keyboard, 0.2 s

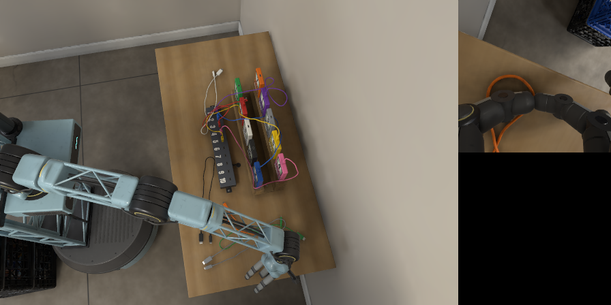R 169 1405 31, -8 97 -24, -84 -19 -51, 0, tips 0 -12 158, 30 97 175, 0 7 161, -30 97 175. Base. Camera 1420, 0 94 35, 100 0 0

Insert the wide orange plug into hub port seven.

> a1 f1 thumb 0 -3 2 middle 0 4 3
